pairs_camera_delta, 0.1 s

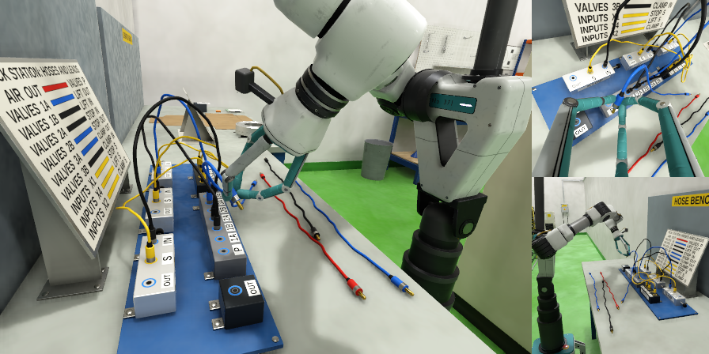R -49 25 471, -52 56 64, 64 -24 73, 6, tips 0 -15 199, 5 5 196, -2 6 196. Base. Camera 354, 6 -94 -35

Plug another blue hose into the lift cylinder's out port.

position x=-64 y=-2 z=+51 rotation rx=+8.8 ry=-1.4 rz=+11.3 grip=+22 thumb thumb_x=+0 thumb_y=+28 thumb_z=-11 index index_x=-22 index_y=-22 index_z=-14 middle middle_x=+22 middle_y=-18 middle_z=-14 | base forward=+0 left=+0 turn_left=+0.0
